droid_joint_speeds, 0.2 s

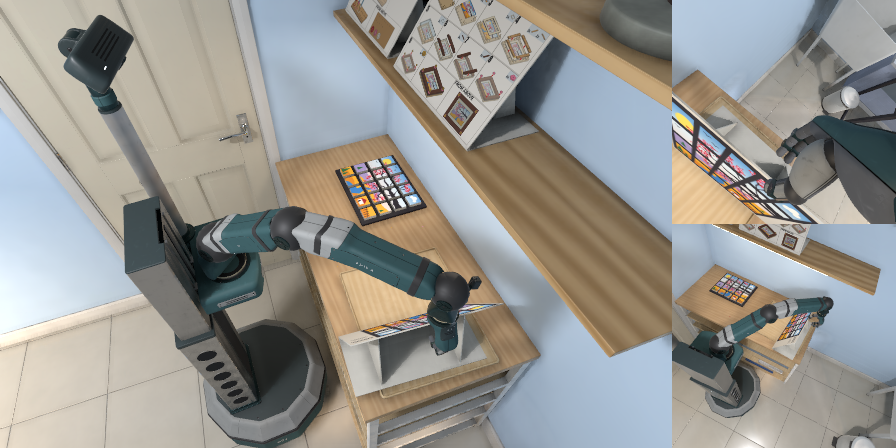R joints 47 49 51 81 48, 510 -434 302, 6 60 -80, -8 -79 -60, 35, tips 15 22 124, 22 72 125, 4 72 126. Torso joints 677. Base. Camera 178 -784 1227, 19 62 -76, 93 -35 -6

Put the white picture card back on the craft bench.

[-0.03, -0.06, 0.24, -0.18, 0.03, 0.74, 0.000, 0.027, 0.000, 0.000, -0.026, 0.000, 0.000, -0.030, 0.000, 0.000, 0.000, 0.000, 0.00]
